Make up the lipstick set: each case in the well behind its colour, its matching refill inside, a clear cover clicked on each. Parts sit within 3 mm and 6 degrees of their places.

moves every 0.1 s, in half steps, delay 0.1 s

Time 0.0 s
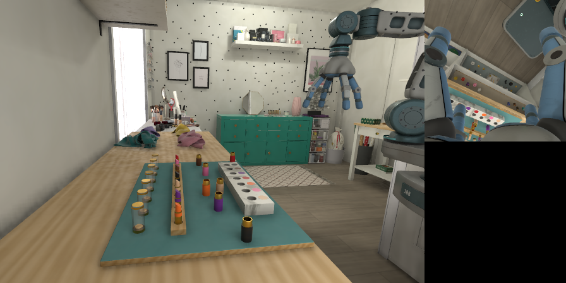C512 R608504452500600500495500400160t500407658i593500658m500593658r407500658e673448424

hold
B504500500
B514500500
B527500500
B540500500
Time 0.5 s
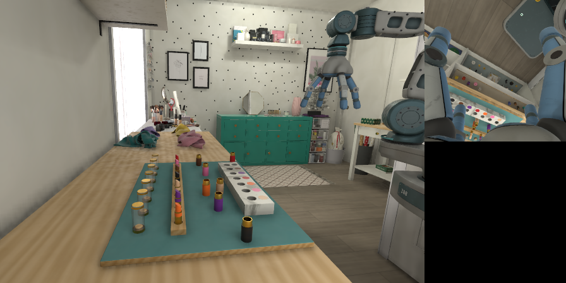C512 R605504452500600500495500400160t500407658i593500658m500593658r407500658e671448424

B550500500
B557500501
B561500501
B561500501
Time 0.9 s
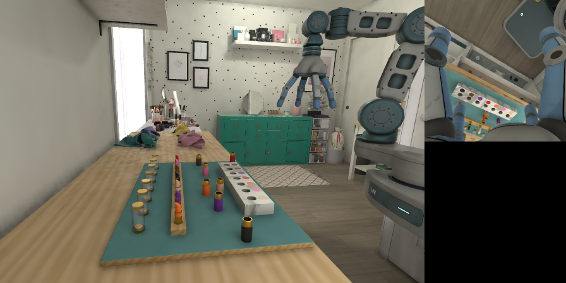C512 R579504453500600500495500400160t500407658i593500658m500593658r407500658e643448425

B558500500
B552500500
B544500500
B532500500
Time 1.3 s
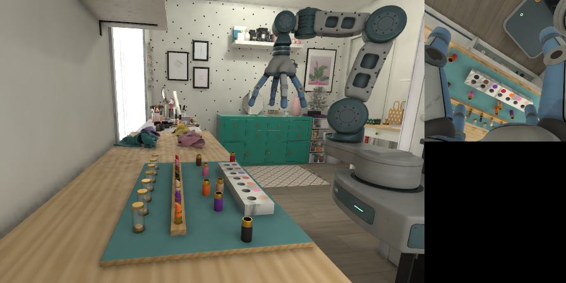C512 R557504454500600500495500400160t500407658i593500658m500593658r407500658e625448426

B518500500
hold
hold
hold
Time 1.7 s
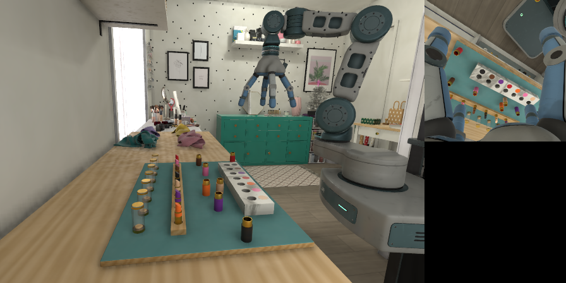C512 R551504455500600500495500400160t500407658i593500658m500593658r407500658e616448427

hold
R493504505500506500500t500503500i497500500m500497500r503500500e488504488
R488508510500512500500t500512500i488500500m500488500r512500500e475506471
R479516515500514500500e459508458
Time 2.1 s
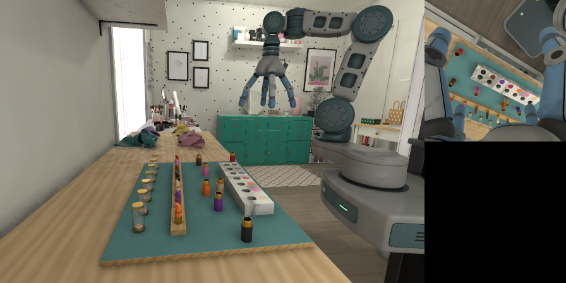C512 R550505456500600500492500400160t500409658i592500658m500592658r408500658e615448426

R474520518500514500500t500511500i489500500m500489500r511500500e453504469
R469526523500514500500t500511499i490500499m500490499r510500499e455496492
R466530528500514500500t500511500i489500500m500489500r511500500e459492511
R464536530502514500500t500511500i489500500m500489500r511500500
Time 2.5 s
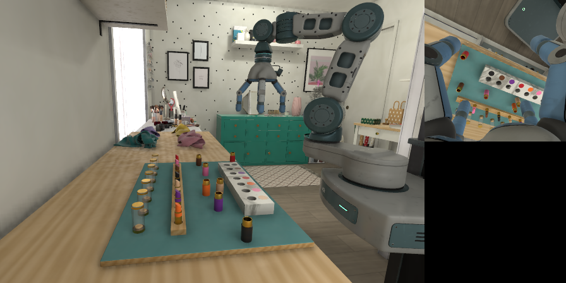C512 R545510460500600499482499402134t500424658i577500658m500577658r423500658e606448421

R462538528502514500500t500512500i489500500m500489500r511500500
R465540526502514500500t500512500i489500500m500489500r511500500
R464542528502514500500t500511500i489500500m500489500r511500500
R467544527502514500500t500512500i489500500m500489500r511500500
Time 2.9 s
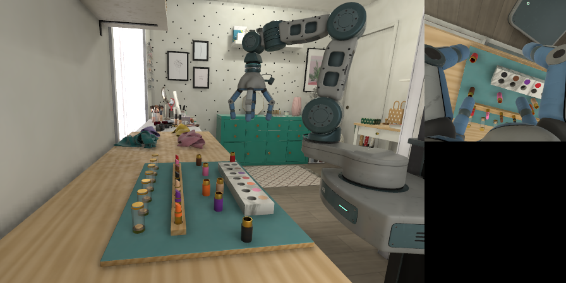C512 R536519467501600500470500404104t500440658i563500658m500563658r437500658e595446427

R469544525502514500500t500512500i489500500m500489500r511500500
R471544523500514502500t500512500i488500500m500488500r512500500
R472546521500514502500t500512500i488500500m500488500r512500500
R474550520502514500500t500512500i488500500m500488500r512500500
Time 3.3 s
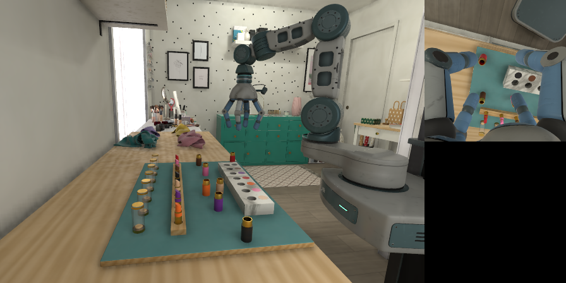C512 R531528471500600499462499408080t500453658i552500658m500552658r448500658e589446430

R476552518502514500500t500513500i487500500m500487500r513500500
R479552516502514500500t500513500i487500500m500487500r513500500
R481552517500514502500t500506500i487500500m500487500r513500500
R484552511500514502500t500505500i492500500m500492500r508500500
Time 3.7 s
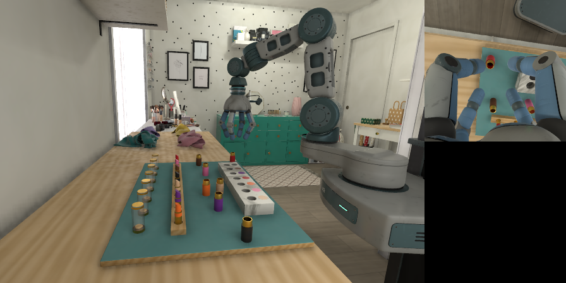C512 R525540475500600500451500413047t500469658i535500658m500535658r465500658e579447436

R490548508502514500500t500510496i486500495m500486495r514500495
R493538505502514500500t500502500i496500500m500496500r504500500
R495526503500514500500t500511496i482500493m500482493r518500493
R500514502t500497501i502500501m500502501r498500501
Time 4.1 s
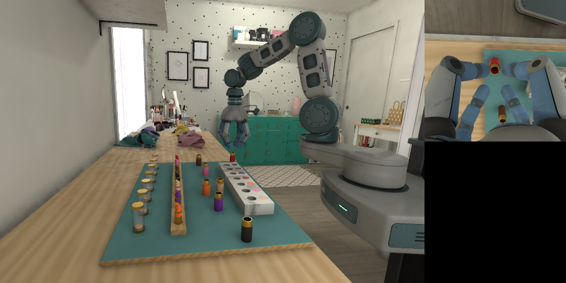C512 R523548477500600500444500417032t500475656i526500656m500526656r474500656e575448439

Rt500497501i503500501m500503501r497500501
Ri508500503m500508503r492500503
hold
hold
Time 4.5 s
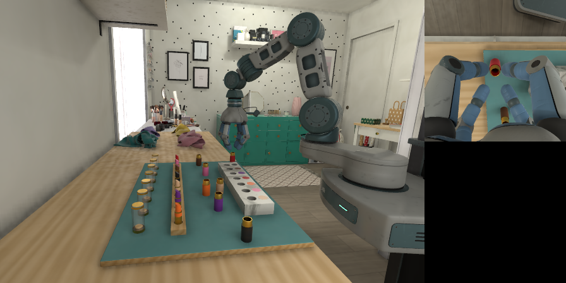C512 R523549477500600500442500419035t500473657i527500657m500527657r473500657e574449439

R500518500
R502534500
R502538500500502500500
R502532500t500504500i496500500m500496500r504500500
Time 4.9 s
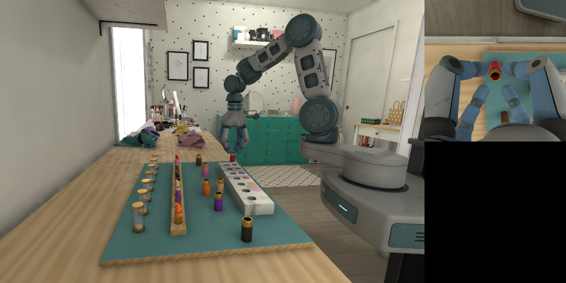C512 R524555477500600500442500419036t500472657i528500657m500528657r472500657e572450441

R500526500
R500522500t500504500
R500512500t500504500i496500500m500496500r504500500
Rt500504500i496500500m500496500r504500500
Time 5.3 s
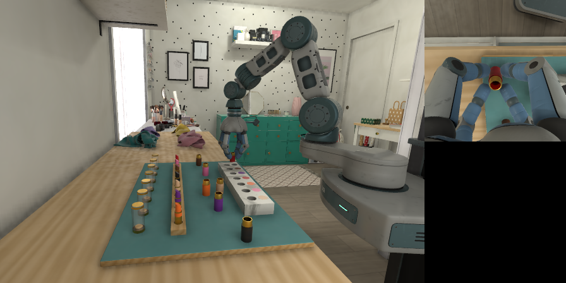C512 R524559477500600500441500419029t500477657i524500657m500524657r476500657e570450442

Rt500504500
Rt500505500i496500500m500496500r504500500
Rt500504500i496500500m500496500r504500500
R500496500t500502500m500496500r504500500
R500484500i499500499m500498499r501500499
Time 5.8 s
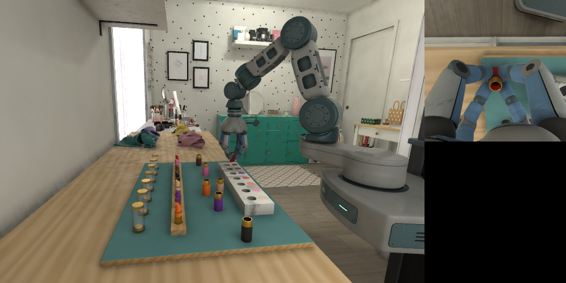C512 R524559477500600500441500419020t500482658i520500657m500520657r480500657e570450442

R499470494t500505497i494500496m500493496r506500496
R499454484t500509495i488500493m500487493r512500493
R498446465t500510495i486500493m500485492r514500493
R498442443
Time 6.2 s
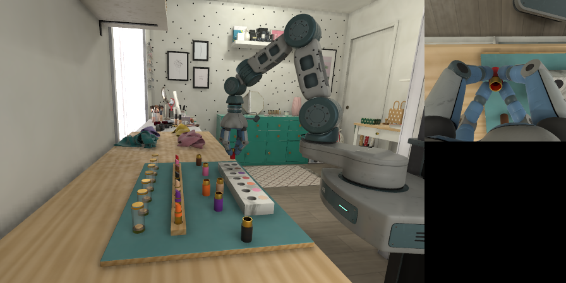C512 R524552475500600500441500419017t500483657i518500656m500519657r482500656e574448437

R496448422
R496458412
R497470406
R495478404
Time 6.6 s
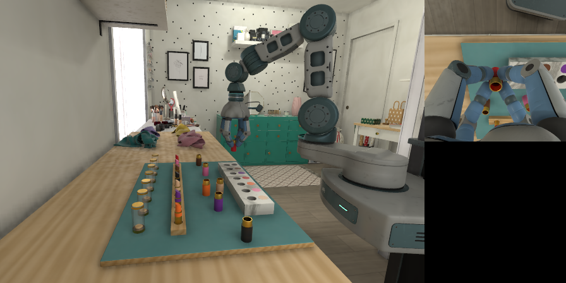C512 R523542461500600500441500419017t500483657i518500656m500519657r482500656e580446429

R495482402
R495488402
R495492402
R495496402
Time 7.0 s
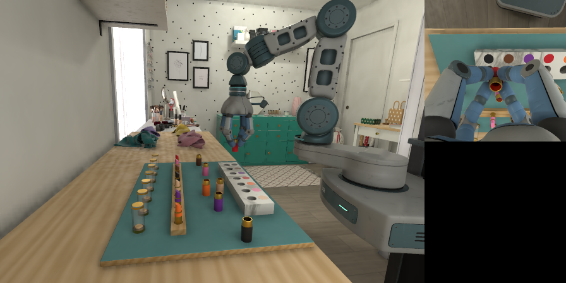C512 R522538440500600500441500419017t500483657i518500656m500519657r482500656e586446421

R495500404
R496504410
R497506424
R498508443
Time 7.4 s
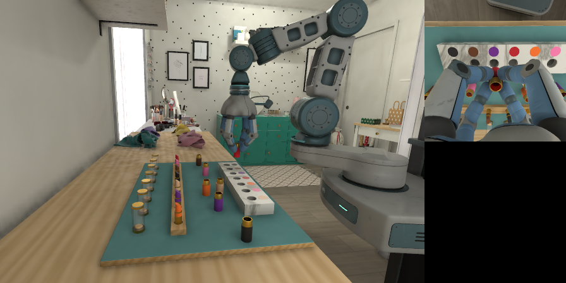C512 R521538420500600500441500419017t500483657i518500656m500519657r482500656e589447416

R499508463
hold
R498502498
hold
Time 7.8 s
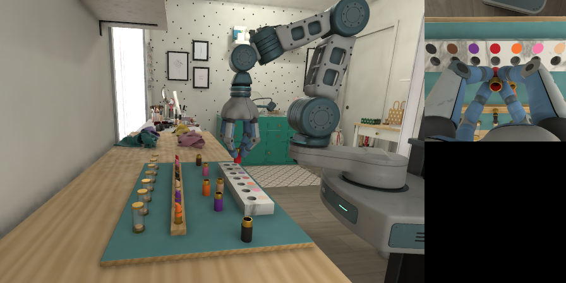C512 R521540412500600500441500419017t500483657i518500656m500519657r482500656e588448414

hold
R502516500
R504534503
R502550502
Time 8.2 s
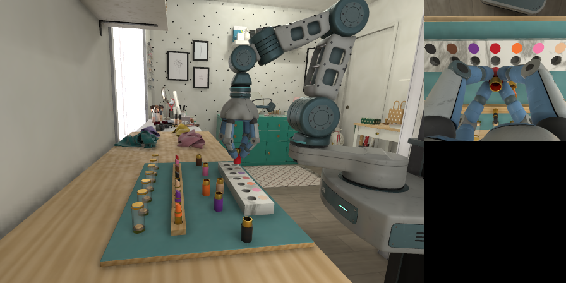C512 R521542412500600500441500419017t500483657i518500656m500519657r482500656e586447414

R500554500e468494508
R500546498e471494513
R502532500e479496513
R500526500e482498509
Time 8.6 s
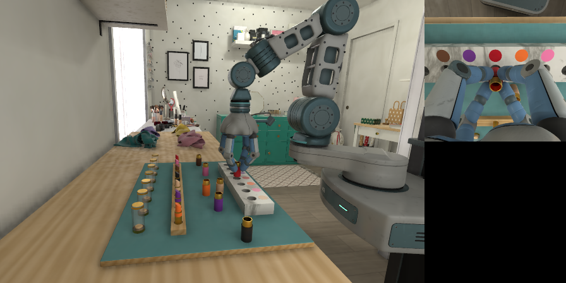C512 R521551412501600500441500419017t500483657i518500656m500519657r482500656e581446415

R500524500e483498505
R500514500e491500503
R500504500e498500502
hold
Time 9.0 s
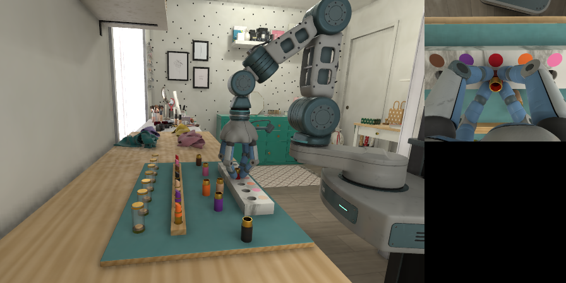C512 R521556412500600500441500419016t500483657i518500656m500519656r482500656e578446417

hold
R500500500t500505498i494500498m500493497r506500498
R500498500t500501500i499500500m500501500r499500500
Rt500498500i502500500m500502500r498500500
Rt500496500i504500500m500504500r496500500
Rt500490500i509500500m500507500r492500500
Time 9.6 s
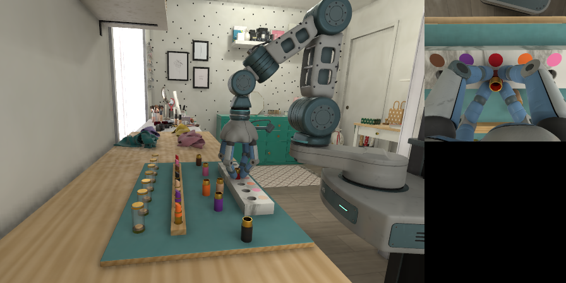C512 R521556412500600500441500419020t500482657i519500657m500521657r480500657e578446417

Rt500490500i509500500m500508500r491500500
Rt500493501i506500501m500505501r495500501
R500492500r498500501e504500509
R500478500e515500517
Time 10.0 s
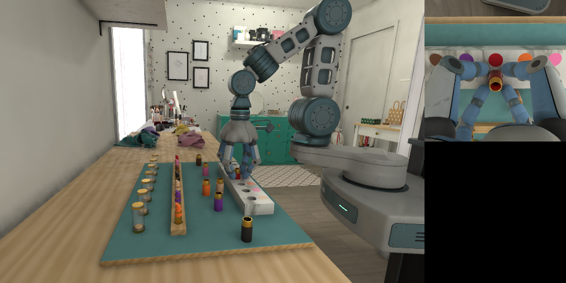C512 R521556412500600500441500419037t500472657i527500657m500527657r473500657e578446417

R494462497t500501500e520500516
R482446489
R460448473500498500500
R433468453500494500500
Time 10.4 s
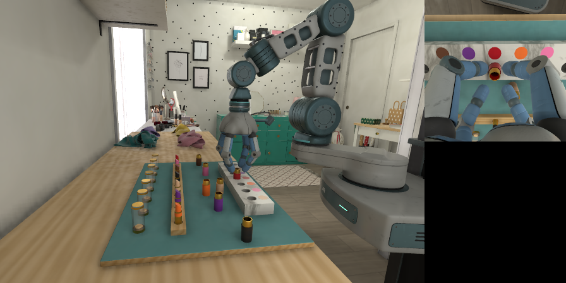C512 R520548411500600500441500419037t500472658i528500657m500528658r473500658e581446419

R419494445500492500500
R419516445500492500500
R433528453500492500500
R453532467500492500500
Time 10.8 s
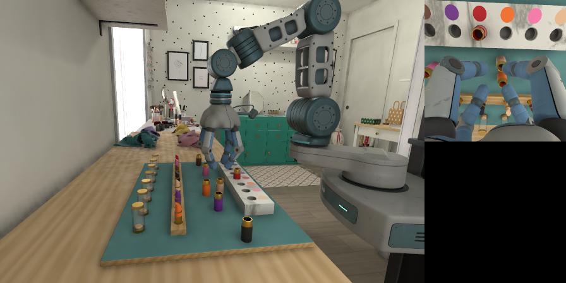C512 R503546399501600500446500416037t500472658i528500657m500528658r473500658e563447412

R473526481500494502500
R489512494
hold
R500500500
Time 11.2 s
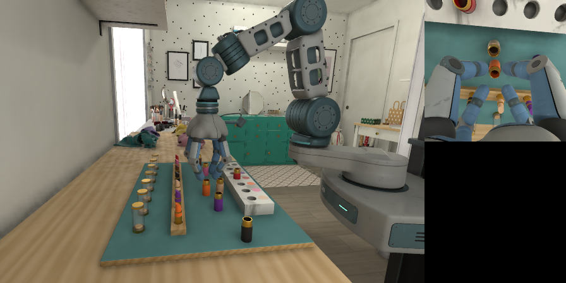C512 R498550396500600500449500414037t500472658i528500657m500528658r473500658e558448410

hold
R500502500
R502512500
R504522503
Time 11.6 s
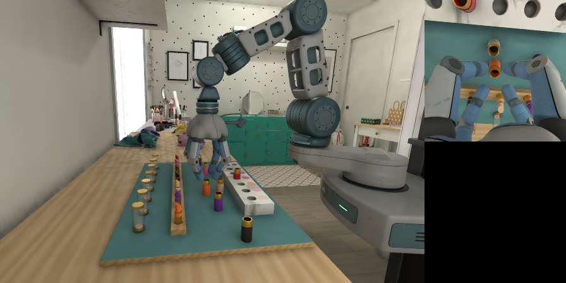C512 R498551396500600500449500414037t500472658i528500657m500528658r473500658e558448410

R502528502
R502530502t500506500i495500500m500494500r505500500
R500528500
R500522500t500506500i495500500m500494500r505500500
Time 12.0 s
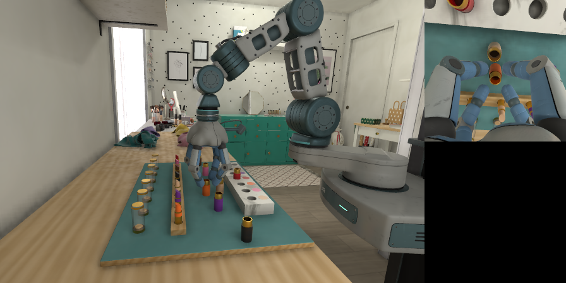C512 R498557396500600500449500414032t500475658i526500658m500526658r474500658e555449409

R500512500t500506500i495500500m500494500r505500500
R500504500t500506500i495500500m500494500r505500500
Rt500506500i495500500m500494500r505500500
Rt500501499i495500500m500499499r505500500
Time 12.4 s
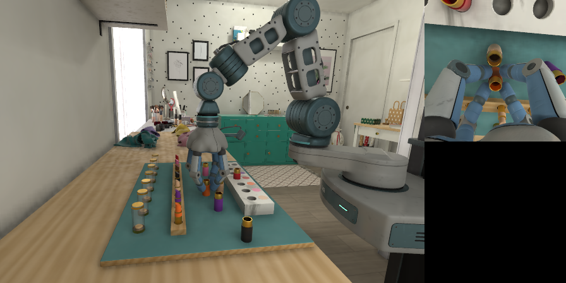C512 R498559396500600500449500414019t500482658i521500658m500520658r480500658e554449409

Ri495500500r501500500
R500496500t500506497i495500497m500492496r506500497
R500486500t500510496i490500494m500485494r511500494
R500472500t500513494i485500491m500481491r517500491
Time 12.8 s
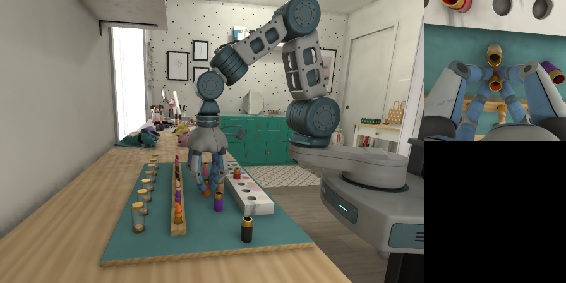C512 R498558396500600500449500414017t500483658i518500657m500519658r482500658e554449409

R504454501t500512495
R512438502i486500493r515500492
R526426505500502500500t500511495
R543428508500506500500
